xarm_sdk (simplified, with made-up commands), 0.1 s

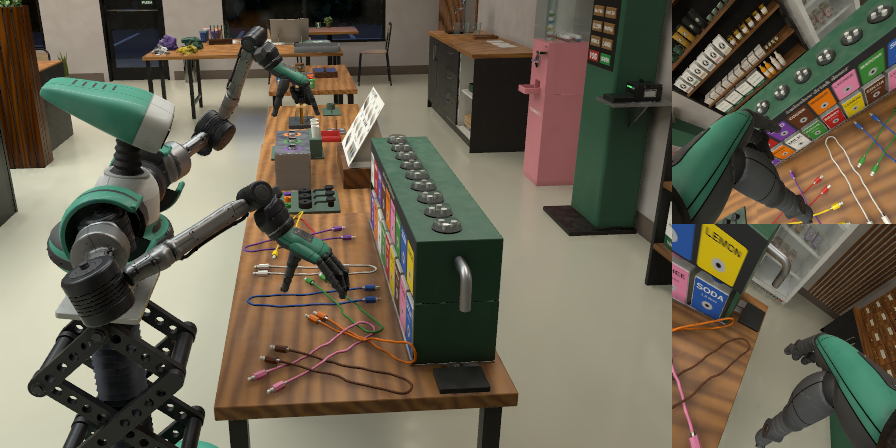R 473 -328 263, 1 0 -100, 99 -17 1, 96, tips 15 -12 123, 21 106 124, 4 106 125, -13 107 122, -28 104 102. L 449 323 482, 0 0 -100, -100 0 0, 72, tips 15 12 123, 15 -105 124, 6 -44 74, -10 -40 66, -21 -39 60. Base. Camera 453 -1578 875, 5 93 -36, 100 -6 -2
right.set_servo_cartesian([472.8, -328.0, 262.6, 179.5, 0.1, 80.3])
right.set_gripper_position(850)
right.move_thumb(14.9, -12.0, 123.1)
right.move_index(21.1, 105.7, 124.2)
right.move_middle(4.0, 106.3, 125.3)
right.move_ring(-12.5, 106.7, 121.6)
right.move_little(-28.1, 104.4, 102.2)
left.set_servo_cartesian([448.9, 323.5, 481.6, -180.0, -0.1, -90.0])
left.set_gripper_position(635)
left.move_thumb(15.1, 12.3, 123.0)
left.move_index(15.4, -105.4, 123.8)
left.move_middle(6.0, -43.6, 74.3)
left.move_ring(-10.0, -39.7, 65.9)
left.move_little(-21.4, -39.0, 59.7)
base.move(0.0, 0.0, 0.0)

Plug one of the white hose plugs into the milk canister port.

right.set_servo_cartesian([472.2, -328.2, 263.0, 179.4, 0.0, 80.2])
left.set_servo_cartesian([447.9, 323.6, 481.6, -180.0, -0.1, -90.2])
left.move_thumb(15.0, 12.0, 123.1)
left.move_index(15.4, -104.0, 124.5)
left.move_middle(5.8, -43.2, 74.3)
left.move_ring(-10.1, -39.7, 65.9)
left.move_little(-21.6, -39.5, 59.8)
base.move(-0.1, 0.0, 0.0)
